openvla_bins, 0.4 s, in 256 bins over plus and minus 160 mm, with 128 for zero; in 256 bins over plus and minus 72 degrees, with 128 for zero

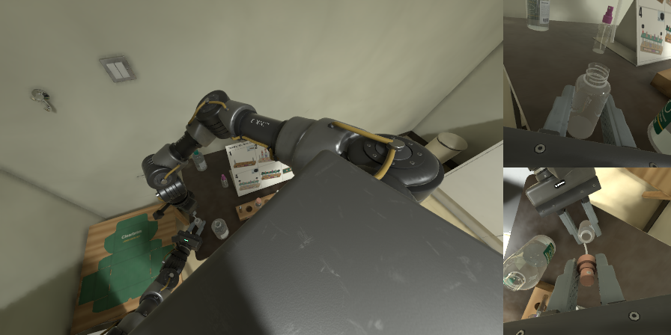R -256 185 703, 0 58 81, -87 -40 28, 22. L -255 269 824, 29 -63 72, 95 25 -17, 31. Base. Head -44 54. Camera 864, 0 -58 -81

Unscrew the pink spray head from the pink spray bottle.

122 90 161 128 157 169 29 128 128 128 128 128 128 119 128 128 128 128 128
